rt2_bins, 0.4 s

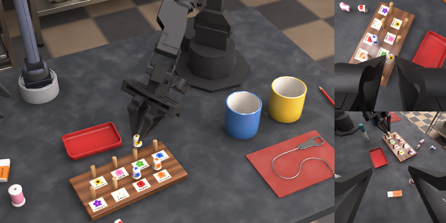R 251 -93 187, 24 71 -66, 96 -29 3, 66. L 328 179 82, 26 -43 -86, -86 -51 0, 16. Camera 1148 -41 907, -70 25 -67, 33 94 -1

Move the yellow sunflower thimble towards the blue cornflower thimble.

0 128 128 128 128 128 128 0 130 122 127 128 128 126 206
